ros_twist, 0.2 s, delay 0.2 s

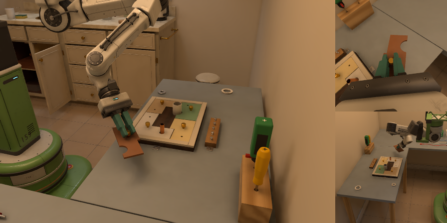R 705 -268 112, 60 -44 -67, -59 -81 0, 17. Base. Camera 1011 -891 560, -24 84 -48, 96 27 0

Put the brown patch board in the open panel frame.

twist: {linear: {x: 0.034, y: 0.137, z: 0.001}, angular: {x: 0.01, y: 0.00, z: 1.28}}
gripper: {position: 0.000}
cmd_vel: {linear: {x: 0.000, y: 0.000}, angular: {z: 0.00}}
